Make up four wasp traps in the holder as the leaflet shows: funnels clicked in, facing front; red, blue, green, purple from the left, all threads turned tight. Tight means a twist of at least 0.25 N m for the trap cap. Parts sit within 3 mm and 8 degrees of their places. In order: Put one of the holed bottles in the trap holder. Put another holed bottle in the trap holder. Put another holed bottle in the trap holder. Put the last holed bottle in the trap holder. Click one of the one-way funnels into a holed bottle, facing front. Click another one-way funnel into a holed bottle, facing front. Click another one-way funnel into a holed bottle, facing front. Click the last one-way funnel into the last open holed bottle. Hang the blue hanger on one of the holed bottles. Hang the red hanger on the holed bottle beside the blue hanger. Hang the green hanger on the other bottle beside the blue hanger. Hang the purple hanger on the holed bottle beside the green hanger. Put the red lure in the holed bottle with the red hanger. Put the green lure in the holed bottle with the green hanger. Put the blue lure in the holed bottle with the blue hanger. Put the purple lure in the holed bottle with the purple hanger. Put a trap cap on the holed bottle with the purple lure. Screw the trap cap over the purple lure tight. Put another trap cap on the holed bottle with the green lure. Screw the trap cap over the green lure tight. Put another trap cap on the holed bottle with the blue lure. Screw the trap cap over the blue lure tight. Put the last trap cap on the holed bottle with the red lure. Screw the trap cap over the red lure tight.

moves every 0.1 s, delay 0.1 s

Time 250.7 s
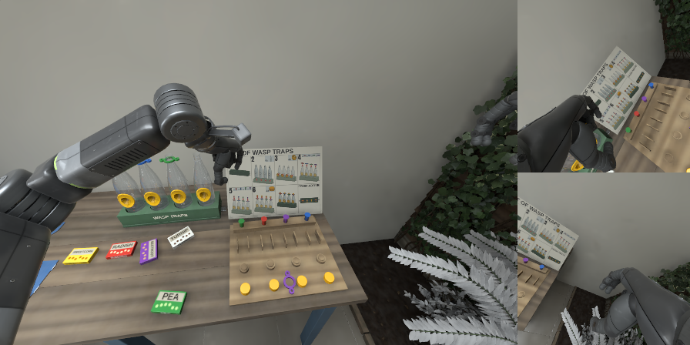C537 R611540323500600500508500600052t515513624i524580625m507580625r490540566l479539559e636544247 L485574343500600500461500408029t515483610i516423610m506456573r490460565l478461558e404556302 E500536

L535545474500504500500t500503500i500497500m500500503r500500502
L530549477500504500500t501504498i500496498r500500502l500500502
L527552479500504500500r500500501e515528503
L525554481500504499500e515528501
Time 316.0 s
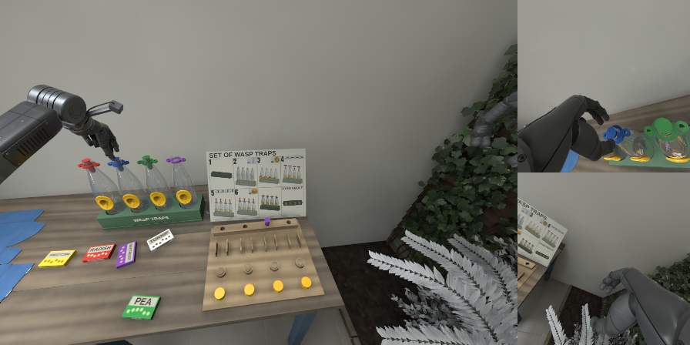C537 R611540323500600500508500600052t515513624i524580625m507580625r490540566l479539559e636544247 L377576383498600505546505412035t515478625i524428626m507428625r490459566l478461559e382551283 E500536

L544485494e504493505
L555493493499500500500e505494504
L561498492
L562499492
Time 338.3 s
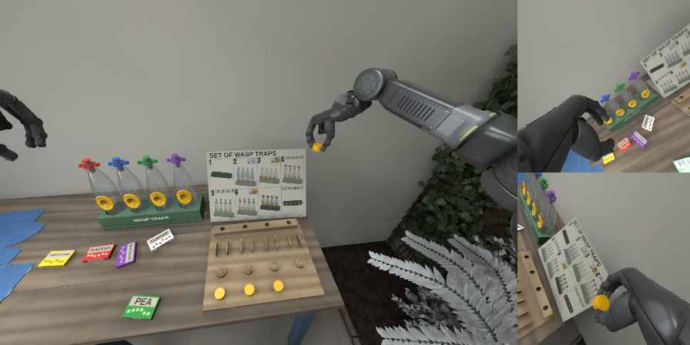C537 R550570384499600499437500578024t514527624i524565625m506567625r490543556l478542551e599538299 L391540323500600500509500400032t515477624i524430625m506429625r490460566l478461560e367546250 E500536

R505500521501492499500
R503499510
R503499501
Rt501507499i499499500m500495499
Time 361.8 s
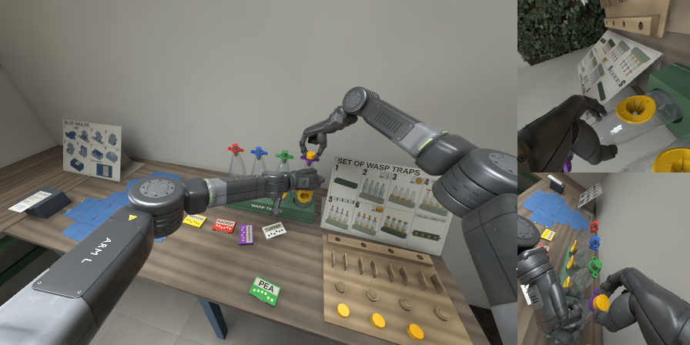C537 R548584390500600500429500570024t515527624i524565625m506566626r490540565l478539559e592548304 L548610388525537589404500527053t515487625i524418626m506420625r490457556l478459551e450567311 E500536

R499499498500549500500t502516495i499493498m500491496r500500497l501501497
R498499499500550500500t502518495i499492498m500490496r500500497
R497499499501552500500t502520494i499491498m500488496r500500497l500500498
R498499499500555500500t502519494m500489496r500500497l500500498
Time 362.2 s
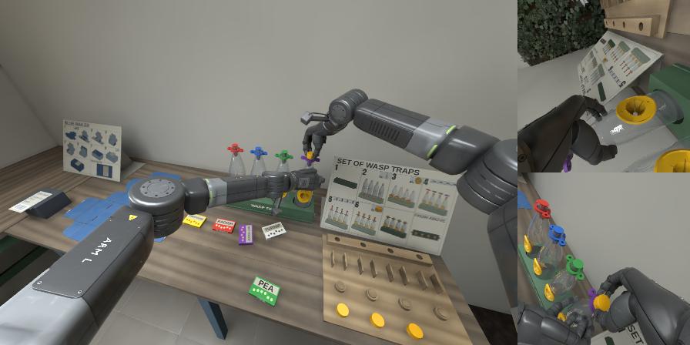C537 R548584390500600499485501599023t515528624i524564625m506566625r490540561l479540555e596542301 L548610388525537589404500527053t515487625i524418626m506420625r490457556l478459551e450567312 E500536

R499499499500558500500t502515496i499494498m500491497l500500498e463483513
R499499499500559500500t502518495i499492497m500490496r500501497l500501498
R499498499500560499500t502521494i498491497m499488496l500501498
R498499498500556499500t502523492i498490497m499487495
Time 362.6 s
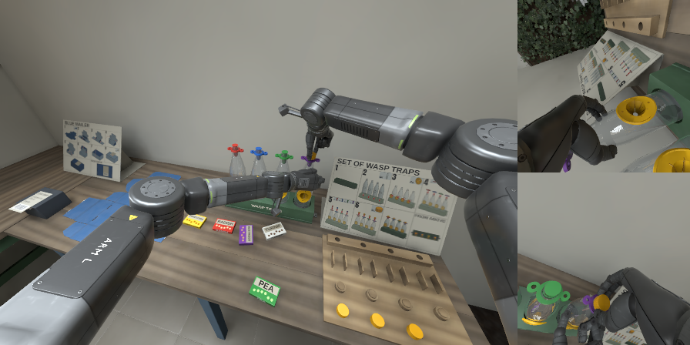C537 R548584390500600500556500583023t515528624i524564625m506566625r490541558l478541552e584536305 L548610388525537589404500527053t515487625i524418626m506420625r490457556l478459551e450567311 E500536

R498499498500539500500r500501499l500501499
hold
R500499498500504500500r499501499
Rt502520493i499491497m500488495r499501499
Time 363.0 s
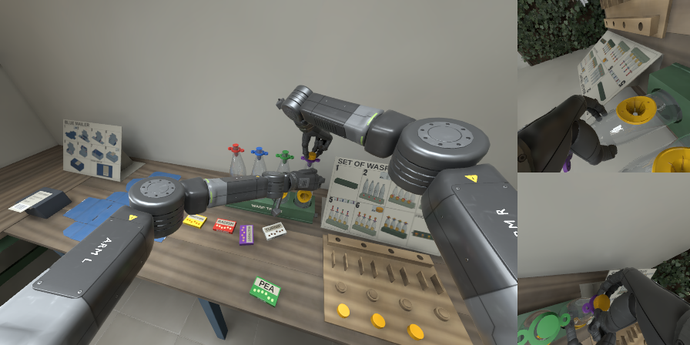C537 R548584390500600500586500551022t515528624i524564625m506566625r490542556l478542551e569537309 L548610388525537589404500527053t515487625i524418626m506420625r490457556l478459551e451567311 E500536

R500499498t502522493i498490497m500487495r500502499
R499499498500499500500t501511497i499495499m500493498r500501500
Rt500501500i499500500m499500500r500499500
R499499499500499500500t500499500i500501500m500501500
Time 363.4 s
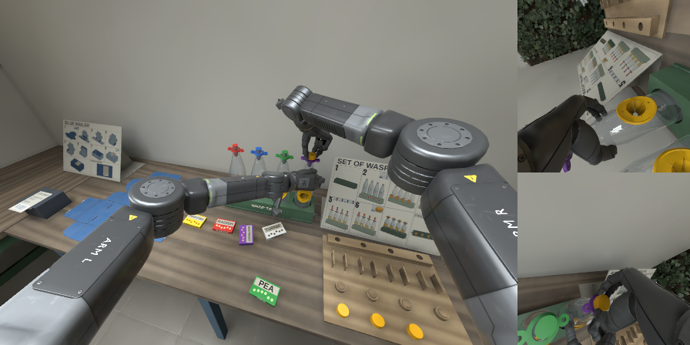C537 R548584390500600500586500551023t515528624i524565625m506567626r490543556l478542551e568537309 L548610388525537589404500527053t515487625i524418626m506420625r490457556l478459551e450567311 E500536

R499499499500499500500t500499500i500501500m500502500r500499500
R500499499500489500500t500499500i500502500m500502500
R500499498500472500500t500498500i500502500m500502500e532494492
R500498498500457500500t500494500i500507500m500505500r500499502l501498502
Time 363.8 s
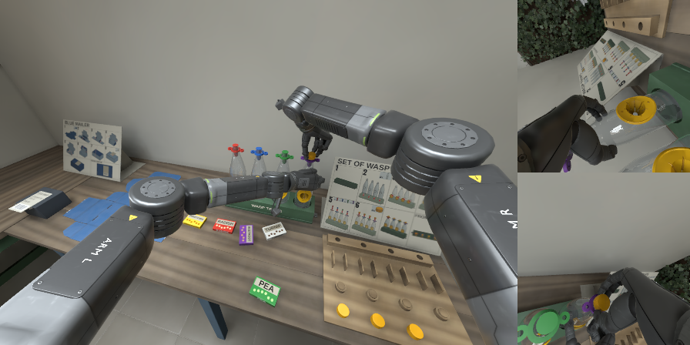C537 R548584390500600500581500559028t514526624i524567625m506569626r490542556l478542551e570537309 L548610388525537589404500527053t515487625i524418626m506420625r490457556l478459551e451567311 E500536

R500498497500450501500r500499506l500499503
R500498498500449501500i500504500r500499505l500498506
R499499498500449501500t501499500e538509486
R498499499500449500500r500500502l500500502
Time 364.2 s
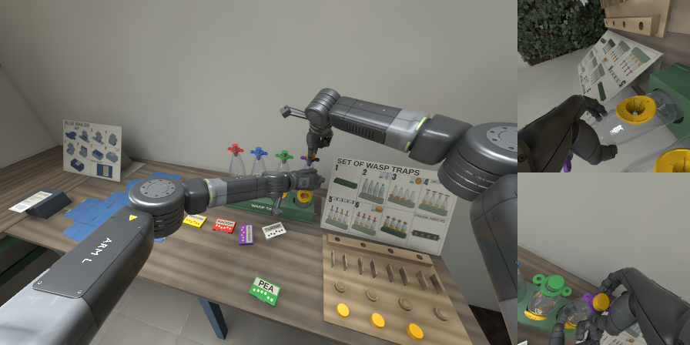C537 R548584390500600499530501595039t514520624i524573625m506574626r490540561l478540556e587537304 L548609388525537589404500527053t515487625i524418626m506420625r490457556l478459551e450567311 E500536

R498498499501449500500r500500502l501500502
R499498500501450501500r500500502
R500498500501450501500r500500502
R499499499501459501500r500500502l500500501
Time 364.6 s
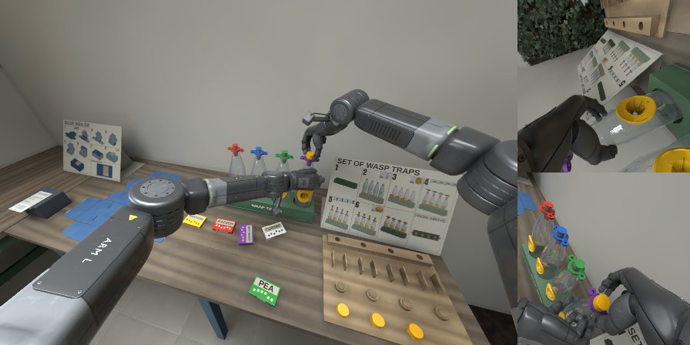C537 R548584390500600500465500594039t515520624i524573625m506574626r490540564l479539558e596542301 L548609388525537589404500527053t515487625i524418626m506420625r490457556l478459551e450567311 E500536

R498499498501476500500r500500502l500500501
R498499498
hold
hold
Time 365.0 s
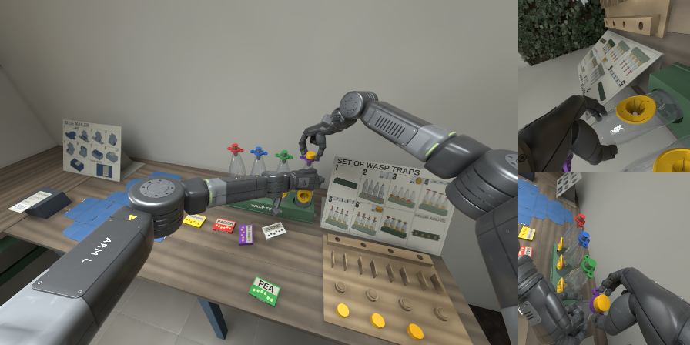C537 R547584390500600501440499580039t515520624i524573625m506574626r490540566l479539559e595547302 L548610388525537589404500527053t515487625i524418626m506420625r490457556l478459551e450567311 E500536

hold
hold
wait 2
R499498500499500500500
R500498501t500502500i500497500m501496499
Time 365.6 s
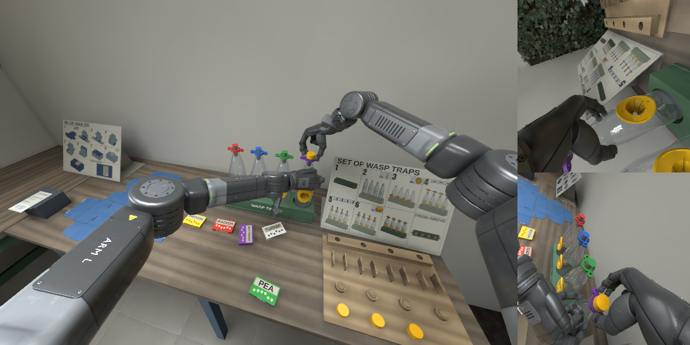C537 R548584390500600501440500580039t515520624i524573625m506574626r490540566l479539559e596547302 L548610388525537589404500527053t515487625i524418626m506420625r490457556l478459551e450567311 E500536

Rt500508500i500492500m501491499
Rt500511500i500488500m500488500
Rt500502500i500498500m500499500
Rt501509498i499497499m500497499r500500499l500500499
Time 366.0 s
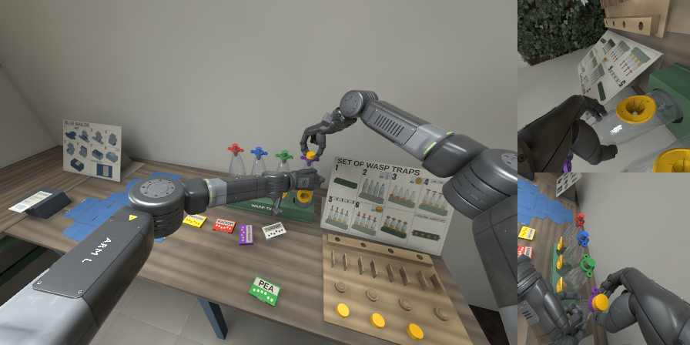C537 R548584391500600499440500580026t515526624i524566626m506566625r490540566l479539559e595547302 L548610388525537589404500527053t515487625i524418626m506420625r490457556l478459551e450567311 E500536

Rt502523492i498491496m500492495r500500497l500500497
Rt503533487i498484494m499485493l501500497
Ri498484494r500500497
Ri498482495m499484494r500500497l501501498
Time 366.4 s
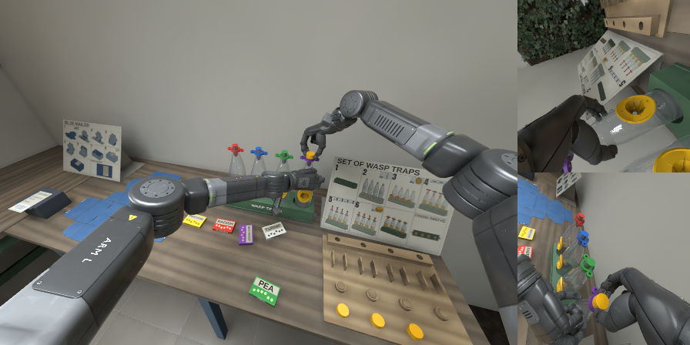C537 R548584391500600499440500580023t516529623i524566625m506566624r490540563l479539557e595547302 L548609388525537589404500527053t515487625i523418626m506420625r490457556l478459551e450567311 E500536

Rl501501498
Rr500500497l500500498
Rt503531487i497483494l500500498
Rr500501497l500500498
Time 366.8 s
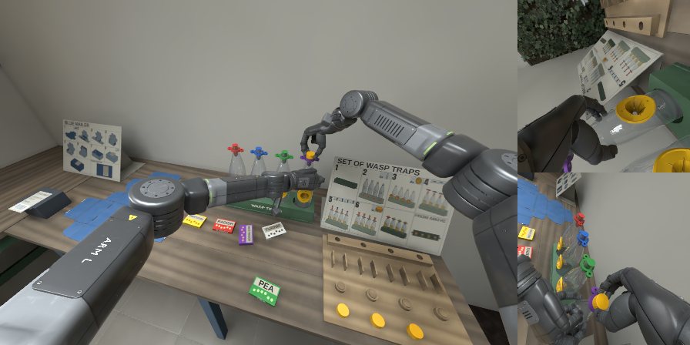C537 R548584391500600500440500580022t515528624i525565625m506565625r490540560l479540554e595547302 L548609388525537589404500527053t515487625i523418626m506420625r490457556l478459551e450567311 E500536

hold
R499499498500503499500l500501498
R499499498500510499500
R499498498501515499500r499501499e503491498
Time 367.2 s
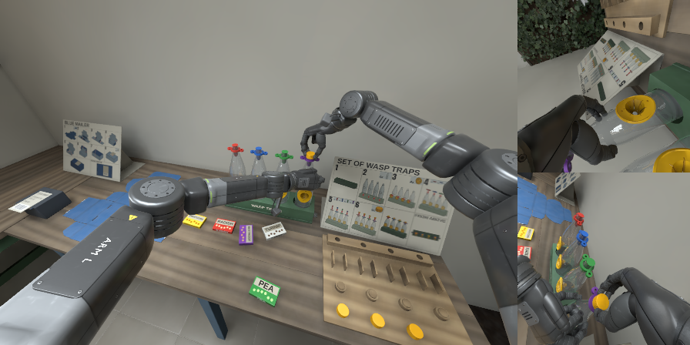C537 R548584391500600499442501582022t515529624i524565625m505565625r490541557l479541552e595547302 L548610388525537589404500527053t515487625i524418626m506420625r490457556l478459551e450567311 E500536

R499498498501518500500
R499499498500518500500
R499499499500518500500t505531487r500501499l500501499
R499499499500518500500
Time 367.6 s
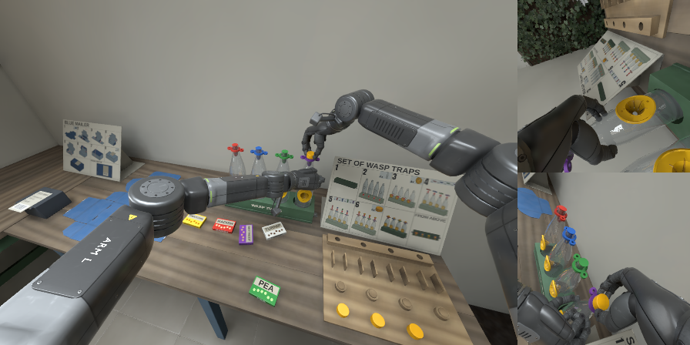C537 R548584391500600500462500593022t514529624i524565625m505565625r490542557l478541551e596543301 L548609388525537589404500527053t515487625i524418626m506420625r490457556l478459551e450567311 E500536

R498498499500518500500
R499498498500519500500
R499498498500518499500
R499499498500518499500e492492503
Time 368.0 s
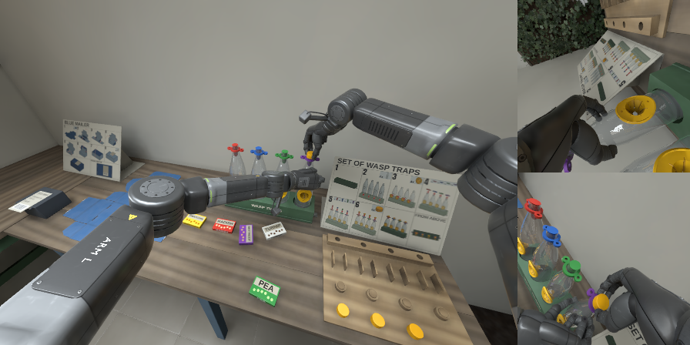C537 R548583391500600500485500599022t514529624i524565625m505565625r490542556l478542551e596541301 L548609388525537589404500527053t515487625i524418626m506420625r490457556l478459551e450567311 E500536

R498499499500518500500
R499498499500519500500
R499499499500519500500
R499499498500518499500
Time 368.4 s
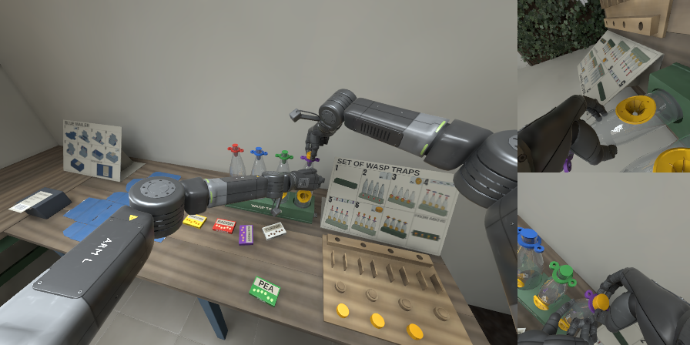C537 R548584391500600500509500600022t514529624i524565625m505565625r490542556l478542551e593539302 L548610388525537589404500527053t515487625i524418626m506420625r490457556l478459551e450567311 E500536

R499498498500518500500
R499498498500518500500t507531487r500501500e485494506
R499498499500518500500
R498499499500518499500
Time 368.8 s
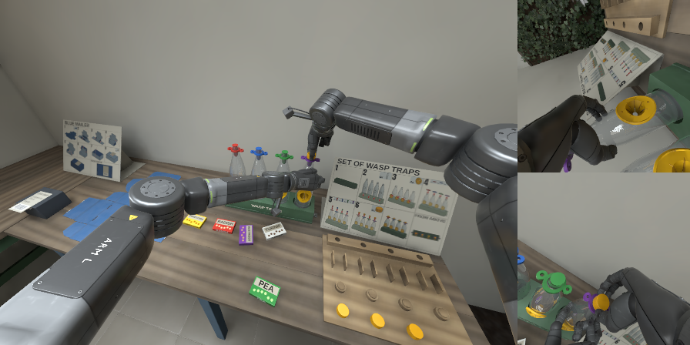C537 R548584391500600500532500595021t513529624i524565625m506565625r490543556l478542550e589537303 L548610388525537589404500527053t514487625i524418626m506420625r490457556l478459551e450567311 E500536

R499499498500519500500 L499499499500500500500
R499499498500519500500 L499499499
R499498498500519500500
R499498499499516499500
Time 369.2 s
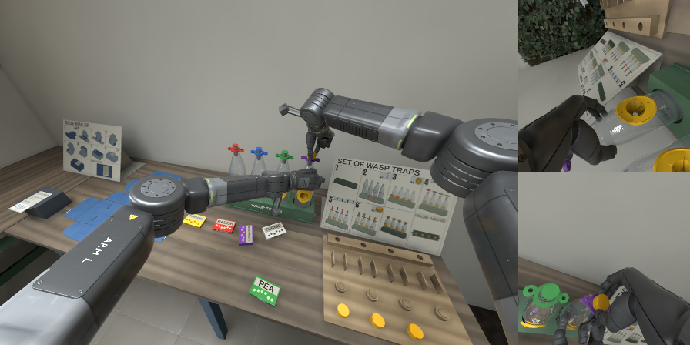C537 R548584391500600500554500584021t512529624i524564625m506565625r490543556l478542550e584536305 L548610388526537589404500528053t514486625i524418626m506420625r490457556l478459551e450567311 E500536

R498498499499512499500t509532487m500484493
R498499498500508500500 Lt505469492
R498499498500506500500
R500498498500506500500
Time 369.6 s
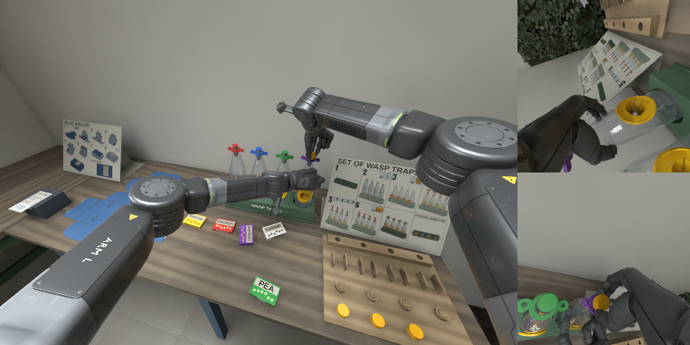C537 R548584390500600500566500575021t512529624i524564625m507566625r490543556l478542550e579536307 L548610388526537589404500528053t515486624i524418626m506420625r490457556l478459551e451567311 E500536

R500498499500507500500t510532487
R499498499500509500500e487498503
R498498499500513500500
R498498498500517500500
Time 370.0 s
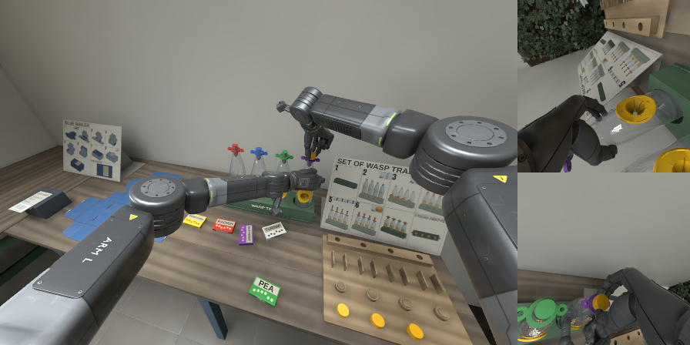C537 R548584391500600499573500569022t513529624i524564625m507565625r490543556l478542550e576536307 L548610388526537589404500528053t515486624i524418626m506420625r490457556l478459551e450567311 E500536

R498499498500518500500
R499498498500519500500
R499498498500519500500
R499498498500519500500
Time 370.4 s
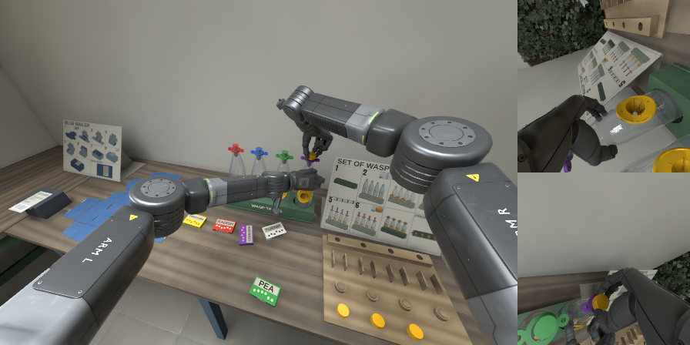C537 R548584391500600500587501550022t515528624i524565625m507565625r490543556l478542550e569537309 L548610388526537589404500527053t515487624i524418626m506420625r490457556l478459551e451567311 E500536

R499498499500518500500
R499498499500514499500t509532487i496483494
R499498498500508499500
hold
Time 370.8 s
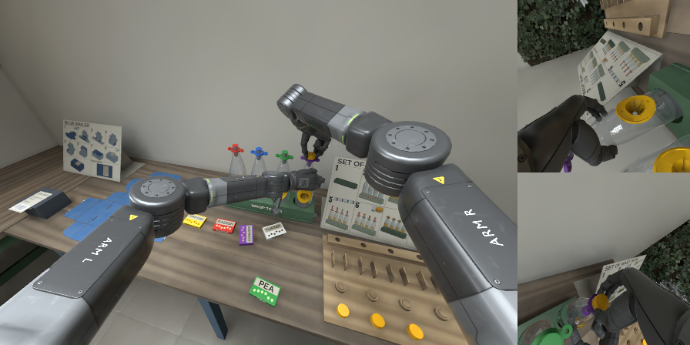C537 R548584391500600499595500531022t515528624i524565625m507565625r490543556l478542550e558539311 L548610388525537589404500527053t516487624i524418626m506420625r490457556l478459551e451567311 E500536

hold
hold
hold
hold
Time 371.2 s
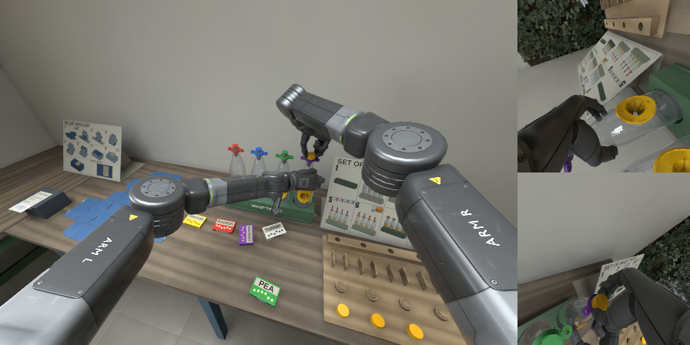C537 R548584391500600499595500530022t517528624i523565625m506564625r490543556l478542550e557539311 L548610388526537589404500527055t515488624i524417626m506420625r490457556l478459551e450567311 E500536

R500498498
hold
Rt504533486i498483494m499486493
hold
hold
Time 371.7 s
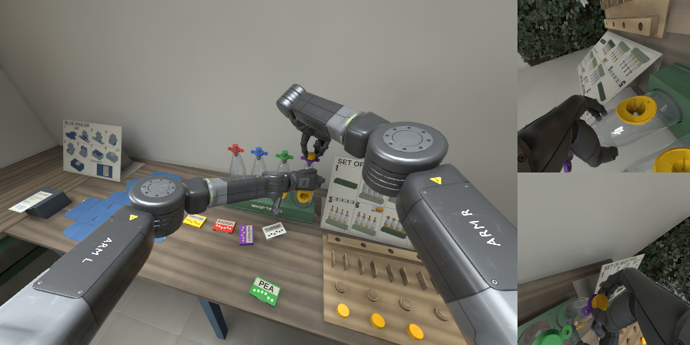C537 R548584390500600499595500530022t517528624i523565625m506564625r490543556l478542550e557539311 L548610388526537589404500527057t515490624i524417626m506419625r490457556l478459551e451567311 E500536

Rt502517495i499491497m500493497
R500498498501500501500t501500500i500499500m501500500
R500498498501499501500t501499500i500501500m500501500
R500498498501496500500t501499500i500502500m500502500
R499498498500483500500t501499500i500502500m500502500
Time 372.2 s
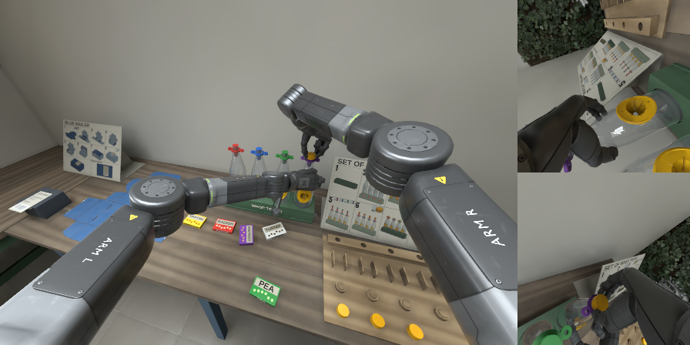C537 R548584390499600500595501531026t517525624i523567625m506566625r490543556l478542550e559539311 L548610388525537589404500527057t515490624i524417626m506419625r490457556l478459551e451567311 E500536

R499498498500469500500t500499500i500503500m500503500e541489493
R500498498500456500500t499494500i500506500m500507500r500498503l500498503
R501500498500450500500t498494500i500505500m500506500r500497504l500499503 Lt502466493m500514497
R500499498500446500500t498496500r500498507l501498506e553500485
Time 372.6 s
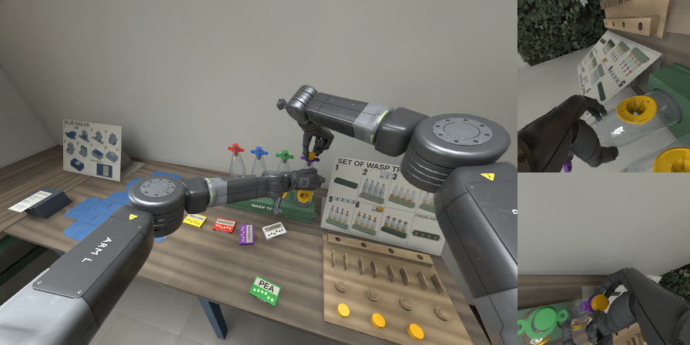C537 R548583390500600500574500567035t517522624i523572625m506571625r490542558l478541552e572535308 L548609388525537589404500527057t516490624i524417626m506419625r490457556l478459551e451567311 E500536

R499499499500445501500t499499500l501499503
R498499499500444501500t499501500r500500504
R498499499500444501500i501500500r500500502l500500502
R499499499501455500500r500500502e520513493
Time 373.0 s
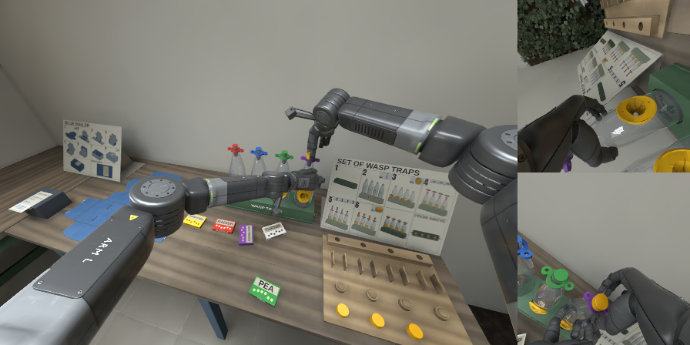C537 R548584390500600499512501599039t515520624i523573625m506574625r490540564l479540556e591537303 L548610389525537589404500527057t515490624i524417626m506419626r490457556l478459551e450567311 E500536

R500498500501475500500r500500502
Rl500500502
hold
hold
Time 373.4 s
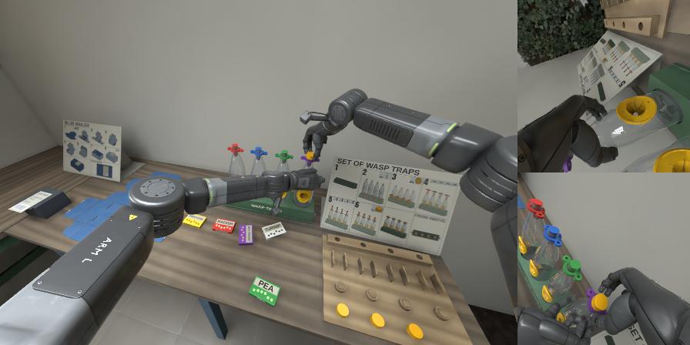C537 R548584391500600500481500598039t515520624i524573625m506574625r490540566l478539559e596540301 L548610388525537589404500527057t515490624i524417626m506419626r490457556l478459551e450567311 E500536

hold
R499499498500500500500
hold
hold
hold
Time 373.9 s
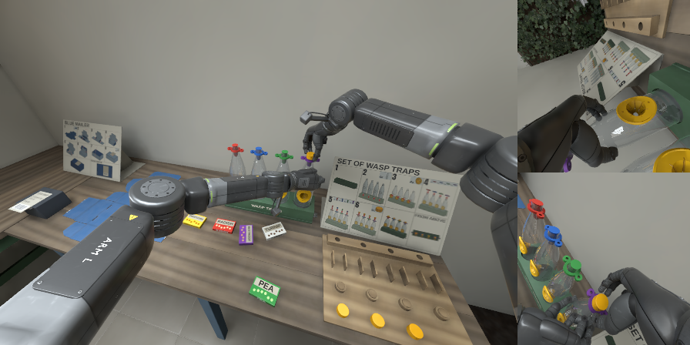C537 R548584390500600500481500598039t515520624i524573625m506574625r490540566l478539559e596540301 L548610388525537589404500527057t515490624i524417626m506419626r490457556l478459551e450567311 E500536

hold
R498499499
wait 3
R498499499
Rt500503500i500497500m500498500
R498499500t500509500i500491500m500492500
Rt500512500i500488500m500489500
